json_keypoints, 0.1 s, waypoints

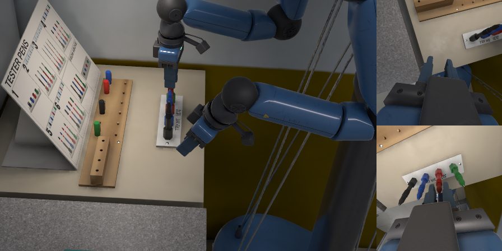R 407 -107 984, -2 0 -100, -16 -99 0, 19. L 354 164 1004, 45 -22 -87, -43 -90 0, 30. Base. Camera 358 1171 1943, 0 -75 -66, -100 -4 5
{"right": {"points": [409.6, -107.2, 1104.3, 410.4, -88.0, 984.2, 404.4, -126.1, 984.3]}, "left": {"points": [299.3, 189.8, 1108.3, 343.1, 141.6, 1004.5, 364.2, 186.4, 1004.4]}, "base": [0.0, 0.0, 0.000]}

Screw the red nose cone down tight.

{"right": {"points": [409.9, -105.9, 1104.6, 398.5, -89.9, 984.6, 417.7, -124.1, 984.6]}, "left": {"points": [299.4, 189.8, 1108.2, 343.2, 141.6, 1004.4, 364.3, 186.4, 1004.4]}, "base": [-0.5, -0.4, 0.000]}
